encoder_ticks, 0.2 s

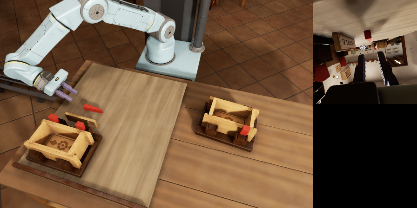R joints 31 51 -12 73 7 125 -4, 570 -218 81, 5 84 -54, -100 5 -1, 25. Torso joints 327. Camera 987 227 689, -60 -16 -78, -26 97 0
2401,2624,1916,2877,2130,3469,2004,25,327

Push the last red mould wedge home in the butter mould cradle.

2373,2628,1894,2910,2162,3440,1993,34,326
